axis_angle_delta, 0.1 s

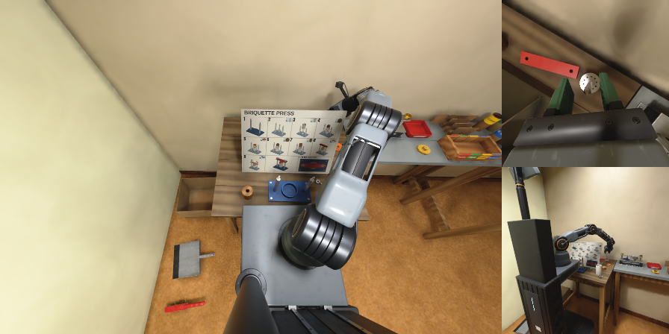R 671 -235 938, 44 34 -83, 61 -79 0, 44. Base. Head 0 62. Camera 4 166 1593, 47 0 -88, 0 -100 0

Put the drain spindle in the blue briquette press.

position: 0.0 0.0 -1.1; rotation: -0.49 -0.76 -0.43 0.1
head: 0.0 -0.1
